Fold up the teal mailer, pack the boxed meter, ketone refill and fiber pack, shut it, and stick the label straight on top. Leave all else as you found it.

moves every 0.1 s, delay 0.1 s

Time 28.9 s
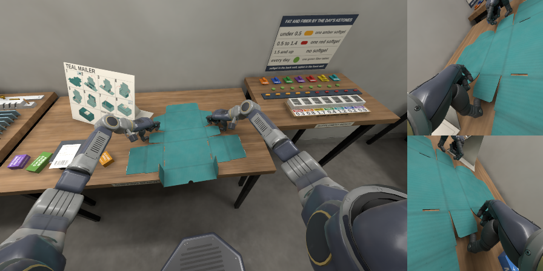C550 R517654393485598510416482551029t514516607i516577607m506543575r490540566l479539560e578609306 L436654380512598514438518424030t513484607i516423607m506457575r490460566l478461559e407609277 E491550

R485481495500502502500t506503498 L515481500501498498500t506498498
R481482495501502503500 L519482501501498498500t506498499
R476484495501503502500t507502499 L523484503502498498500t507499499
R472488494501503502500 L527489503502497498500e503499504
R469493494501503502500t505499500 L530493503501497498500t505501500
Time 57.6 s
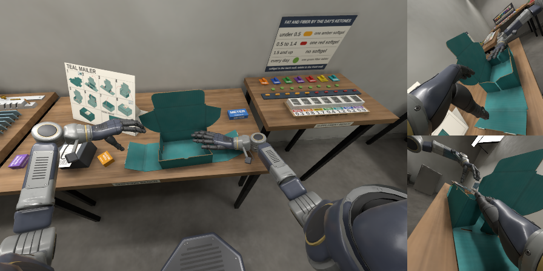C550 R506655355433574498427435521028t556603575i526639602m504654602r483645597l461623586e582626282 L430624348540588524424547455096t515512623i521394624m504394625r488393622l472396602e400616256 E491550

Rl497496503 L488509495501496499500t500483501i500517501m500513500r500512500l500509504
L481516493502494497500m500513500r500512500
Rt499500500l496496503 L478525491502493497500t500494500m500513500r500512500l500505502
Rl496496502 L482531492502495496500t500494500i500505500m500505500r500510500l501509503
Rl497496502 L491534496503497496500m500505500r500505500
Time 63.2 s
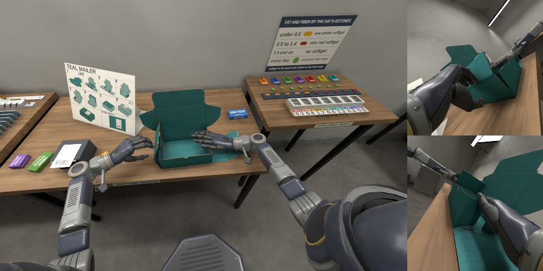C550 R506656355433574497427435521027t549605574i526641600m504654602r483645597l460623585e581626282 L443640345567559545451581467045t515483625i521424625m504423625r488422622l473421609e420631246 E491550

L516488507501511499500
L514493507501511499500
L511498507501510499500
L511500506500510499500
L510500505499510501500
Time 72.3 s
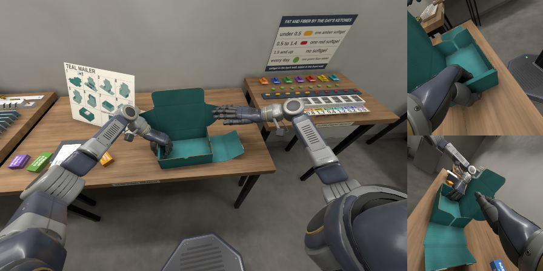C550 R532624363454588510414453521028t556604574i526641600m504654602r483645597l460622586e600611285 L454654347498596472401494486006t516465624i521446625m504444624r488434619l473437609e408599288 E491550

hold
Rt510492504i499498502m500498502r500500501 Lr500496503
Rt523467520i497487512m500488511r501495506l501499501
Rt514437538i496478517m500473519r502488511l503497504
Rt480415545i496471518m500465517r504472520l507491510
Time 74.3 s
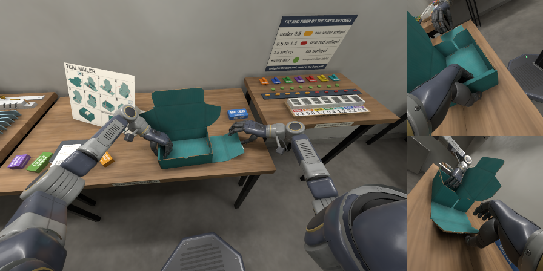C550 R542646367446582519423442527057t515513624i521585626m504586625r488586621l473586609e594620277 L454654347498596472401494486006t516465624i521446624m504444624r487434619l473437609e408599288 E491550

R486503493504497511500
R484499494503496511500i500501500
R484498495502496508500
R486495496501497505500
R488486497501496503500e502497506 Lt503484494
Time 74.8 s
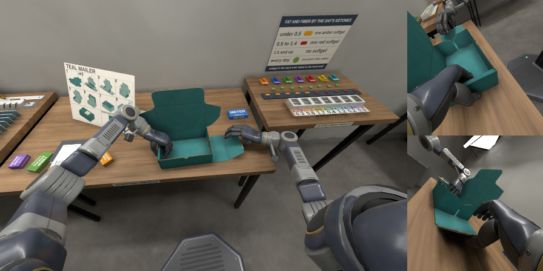C550 R535647364430569520434428519060t515509624i521584626m504584625r488585621l472587609e588625276 L454654347498596472401494486006t516465624i521446624m504444624r488434619l473437609e408599288 E491550

R489478497500494501500
R487474497500492500500t500501500
R483473496500491500500 Lr499495503
R477473495500492500500
R473475495500493500500t500503500
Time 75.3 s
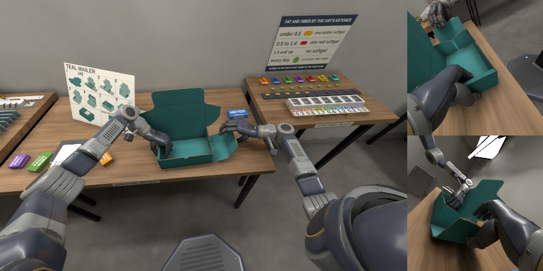C550 R527636362427567511434426510062t515507624i521584626m504584625r488585621l472587609e589622281 L454654347498596472401494486006t517465624i521446624m504444624r488434619l473437609e408599288 E491550

R470479494500493500500t501504500e499493514
R468483493500494500500e498494514
R466488493500495501500t501504500e494498511
R466492494500497501500e491500509
R468496494t502502500e490502506 Li499508497
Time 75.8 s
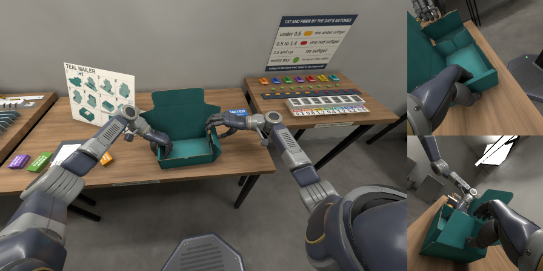C550 R511625358426567502433426502059t514510624i521584626m504584625r488585621l472587609e588619288 L454654347498596472401494486006t517465624i521446624m504444624r487434619l473437609e408599288 E491550

R470500495e490503504
R474503495
R480505496t501500501
R498498499500501499500
R518489502500502498500
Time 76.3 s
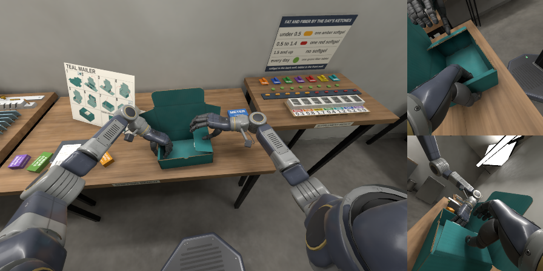C550 R497625356426567501433426502057t515512624i521584626m504584625r488585621l472587609e583620290 L454654347498596472401494486006t516465624i520446624m504444624r487434619l473437609e408599288 E491550

R532487505500504498500t501497500
R537490506500506499500e516496491 Lr499495503
R540493507500507499500t500496500
R542496507500507500500
R541500506500508500500
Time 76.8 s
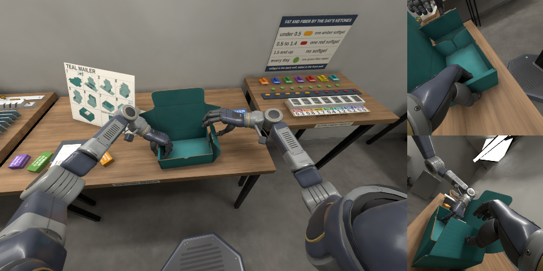C550 R512620359429570507431428508059t516510625i521584626m504584625r488585621l472587609e590619286 L454654347498596472401494486006t516465624i520446625m504444624r487434619l473437609e408599288 E491550

R540503506500509500500t499500500e509501486
R536505506500508500500e508499489
R530506505500506500500e505500492
R517504503
R505501500500501499500
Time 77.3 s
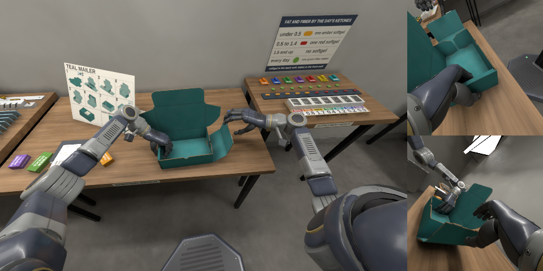C550 R533622363430569518433428518061t515509625i521584626m504584625r488585621l472587609e594620278 L454654347498596472401494486006t516465624i520446625m504444624r487434619l473437609e408599288 E491550

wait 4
R500499499
hold
hold
R500499499
hold
hold
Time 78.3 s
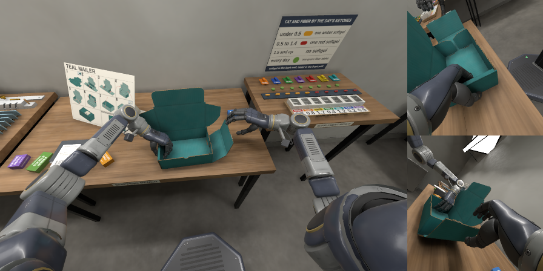C550 R534622363431570518433428518061t515509625i521584626m504584625r488585621l472587609e594620278 L454654347498596472401494486006t516465624i520446625m504444624r487434619l473437609e408599288 E491550

R509509500500502501500t500506500i500496500m500495500r500495500l500495500
R517519501501504502500t500508500
R515530500501504503500t500503500i500496500m500495500r500495500l500496500
R506538499501503504500t500503500i500496500m500496500r500496500l500497500
R490537497502502505500t500503499m500499499l500497500e485511494
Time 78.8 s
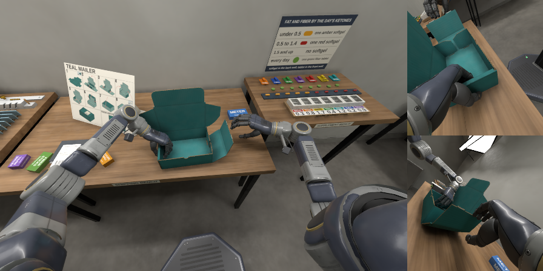C550 R540630364430568522436426521050t515514625i521580626m504580625r488580621l472582609e592622275 L454654347498596472401494486006t516465624i520446625m504444624r487434619l473437609e408599288 E491550

R476529495502501505500t501515498i500492499m500496499e484511494 Lt503483494
R468516493501500504500t500503499i500497499m500499500e484510495
R465505493501499503500t500498500i500501500e486508497
R470497494501498502500
R476493495501497502500i500504500
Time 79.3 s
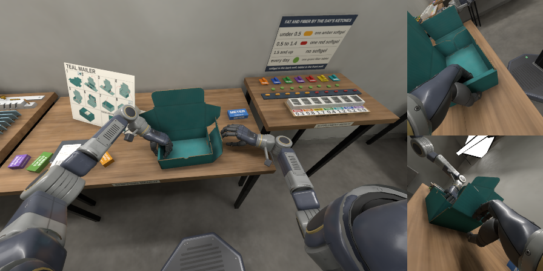C550 R527642362424561525443420519040t515521624i521574625m504576625r488578621l472579609e584628272 L454654347498596472401494486006t516465624i520446625m504444624r487434619l473437609e408599288 E491550

R481489496501497502500i500503500
R483485497501496502500
R483485497500493502500
R483488497500490501500
R486493497500489501500
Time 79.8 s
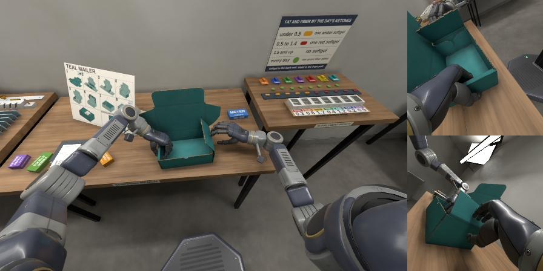C550 R515636359420557517444418513045t515517624i521578625m504577625r488578621l472579609e582628274 L454654347498596472401494486006t516465624i520446625m504444624r487434619l473437609e408599288 E491550

R488498497500489501500
R489500497500490501500
R490500498500491500500i501500501
R492500499500493493500e506488517
R493500499500496485500e512487513
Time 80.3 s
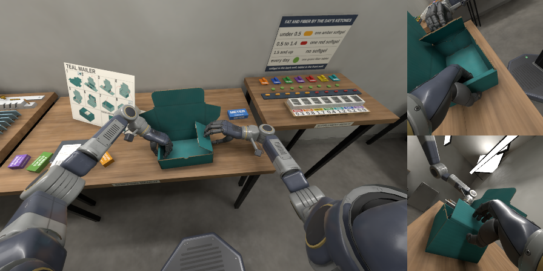C550 R509635358418558501442418502045t515517624i521578626m504577625r488578621l472579609e582624285 L454654347498596472401494486006t516465624i520446625m504444624r487434619l473437609e408599288 E491550

R494501498499497482500i500499500e512487512
R494502498497498482500e510485514
R495503498495497482500
R495504498495496482500
R494506497495495482500
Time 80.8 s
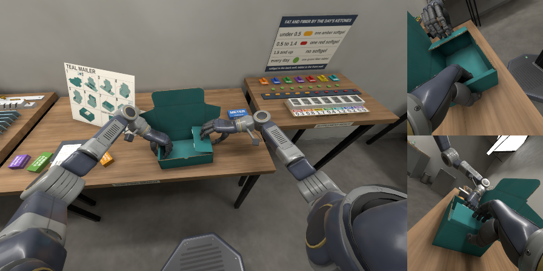C550 R507637357442581493419442501045t515517624i521577626m504577625r488578621l472579609e588616293 L454654347498596472401494486006t516465624i520446625m504444624r487434619l473437609e408599288 E491550

R495508497495495482500
R495510497495495482500
R495510496496494483500
R496511496496494484500
R497511497496495485500e490481521
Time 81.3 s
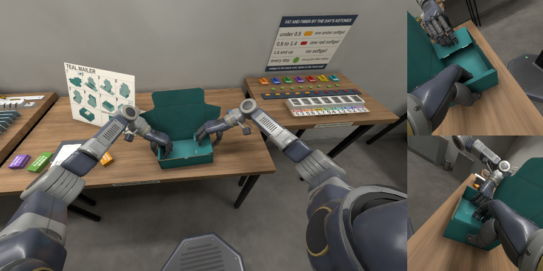C550 R506642355473594481404471495045t515517624i521577626m504578625r488578621l472579609e587605305 L454654347498596472401494486006t516465624i520446625m504444624r487434619l473437609e408599288 E491550

R498507498498496491500
hold
Rm499499500
hold
R500500499
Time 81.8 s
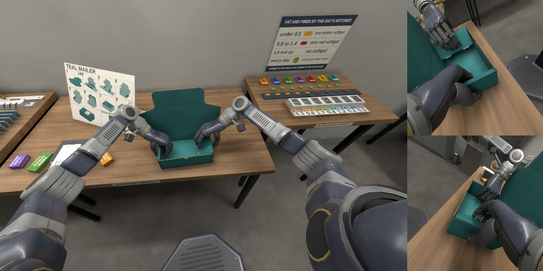C550 R505645354484596477402482492046t515517624i521577626m504577625r488578621l472579609e585600310 L454654347498596472401494486006t516465624i520445625m504444624r487434619l473437609e408599288 E491550

Rm500499501
Ri500494499r500496500l500496500
R501502500499500500500i500493499m501500500r500495500
R502504500l500496500
R502505499498499500500i500496500r500501500l500495500
R502505499498498500500i500496500l500495500
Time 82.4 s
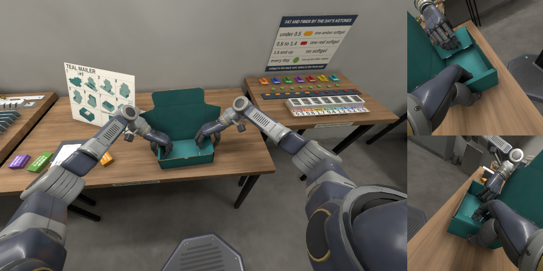C550 R506645354484596477402482492043t515516624i521571625m504577626r488574621l472575609e584601310 L454654347498596472401494486006t516465624i520445625m504444624r487434619l473437609e408599288 E491550

R502505500498498500500i500501500r499500500l500497500
R503505500498499500500t500508499i499498499m500498499r500499500
R503504500
R503505500499499500500i500497500m500497500
R503505500498499500500t500503500i500496500
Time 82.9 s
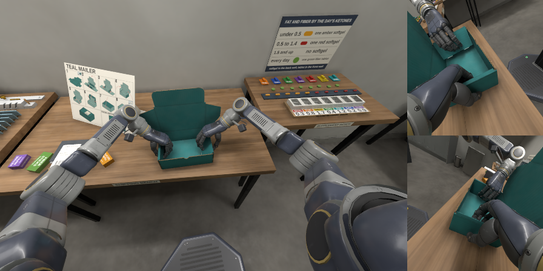C550 R507648354484595473402481490036t515522624i521570625m504576625r487575621l472571609e583601311 L454654347498596472401494486006t516465624i520445625m504444624r487434619l473437609e408599288 E491550

R502505500498499500500t500504500i500495500m500497500r500499500
R502505500498499500500t500505499i500494499m500497499l500499500
R503505500498498500500t500506499i500493499m500496500r500499500
R503505500t500507499i500492499r500499500
R503506499499499500500i499491499m500497500r500499500
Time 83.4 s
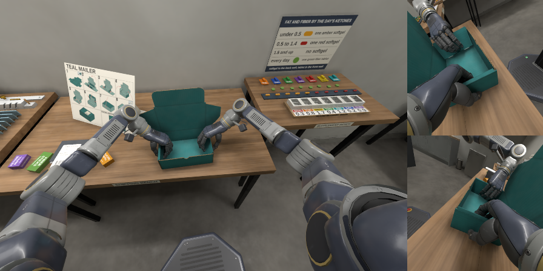C550 R508650355484594469403480488027t516528623i521568625m504572624r488574621l472571609e580601312 L455654347498596472401495486006t516465624i520445625m504444624r487434619l473437609e408599288 E491550

Rt500507499i499490498m500496499r500499500l500499500
R502505499t500508498i499489497m500495499r500498500
Rt500509498i500488497
R501504499t500509497i500488497m500496499r500498500l500499500
R501506499t500510497i500488497r500498500
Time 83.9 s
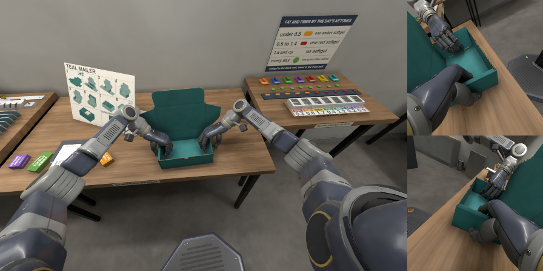C550 R509651355484593468403479488019t516532622i521565625m504567624r488572621l472570609e579601312 L454654347498596472401494486006t516465624i520445625m504444624r487434619l473437609e408599288 E491550

R500507499t500511497i499488497m500497499r500498500l500499500
R500509499t500511497i499488496m500497499r500498500l500498500
R499510499499499499500t500512497i499488497r500498500
R499509499t500513496i499488496m500497499r500498500
Rt501515495r500497499l500498500
